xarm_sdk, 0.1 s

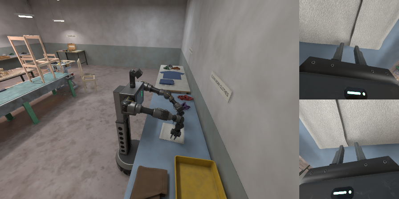R 573 -147 45, -25 0 -97, 97 -3 -25, 33. L 582 121 45, -25 1 -97, -97 3 25, 32. Base. Camera 516 -1231 1180, -18 84 -50, 97 22 2
right.set_servo_cartesian([573.1, -147.1, 45.0, -165.6, 0.3, 88.5])
right.set_gripper_position(253)
left.set_servo_cartesian([582.0, 121.0, 45.4, 165.5, 0.4, -91.7])
left.set_gripper_position(249)
base.move(0.0, 0.0, 0.0)

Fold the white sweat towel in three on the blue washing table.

right.set_servo_cartesian([583.3, -146.4, 59.0, -170.6, 0.4, 88.4])
left.set_servo_cartesian([592.3, 119.7, 59.4, 170.5, 0.4, -91.7])
